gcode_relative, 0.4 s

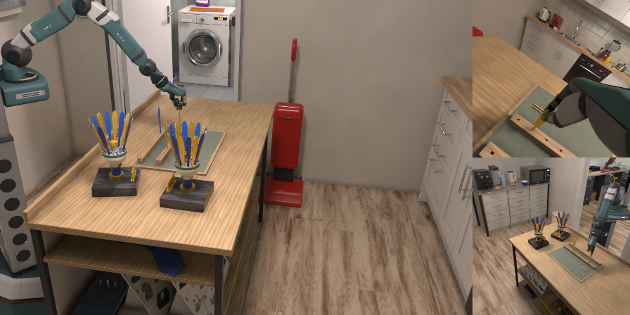R 640 -296 152, 18 14 -97, 70 -72 3, 0, tips 15 39 124, 17 52 126, 7 44 71. Base. Camera -400 -1989 882, 57 69 -45, 78 -62 3

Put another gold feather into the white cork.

G91 G1 X-4.1 Y-3.3 Z32.8 A0.0 B0.0 C-0.5 S0.0
M100 (middle) 0.0 0.1 -2.8
